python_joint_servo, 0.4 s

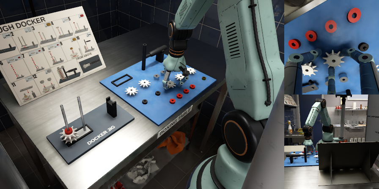R joints 35 24 113 7 36 -71, 356 -256 27, 0 0 -100, 85 52 0, 56, tips 0 -36 147, 31 18 147, -31 18 147. Torso joints 283. Base. Camera -13 423 598, 47 -60 -65, -76 -64 4
arm.servo_j([0.604, 0.420, 1.980, 0.117, 0.635, -1.244])
arm.gripper.move(0.056)
arm.move_thumb(0.000, -0.036, 0.147)
arm.move_index(0.031, 0.018, 0.147)
arm.move_middle(-0.031, 0.018, 0.147)
torso.move(0.283)
base.move(0.000, 0.000, 0.000)

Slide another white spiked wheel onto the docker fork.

arm.gripper.move(0.027)
arm.move_thumb(0.000, -0.021, 0.147)
arm.move_index(0.020, 0.011, 0.147)
arm.move_middle(-0.017, 0.010, 0.147)
